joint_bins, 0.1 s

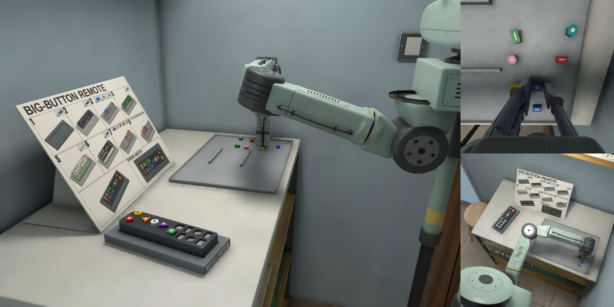R joints -4 106 89 93 -107 -90 -87, 611 -368 31, 0 1 -100, -4 -100 -1, 24. Torso joints 597. Camera 444 846 419, 22 -92 -34, -97 -23 0

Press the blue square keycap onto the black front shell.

128 128 128 128 128 128 128 52 128
